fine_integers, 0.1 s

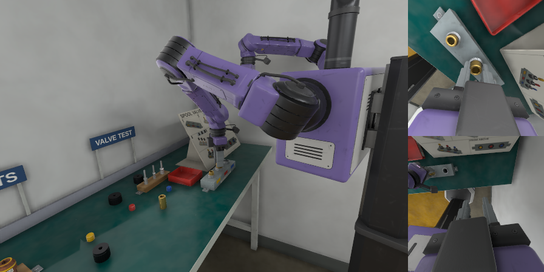R 460 -181 347, 0 0 -100, 39 -92 0, 31. L 435 66 68, 0 0 -100, 87 -50 0, 27. Base. Camera -122 651 419, 71 -65 -27, -68 -73 -5
46038,-18058,34744,-30795,-6212,-57,3112,43452,6626,6792,-27146,-15759,8,2735,0,0,0

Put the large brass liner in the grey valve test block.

46008,-18044,34755,-30796,-6212,-58,3112,43377,6670,6079,-27149,-15764,13,1701,-2,0,-3
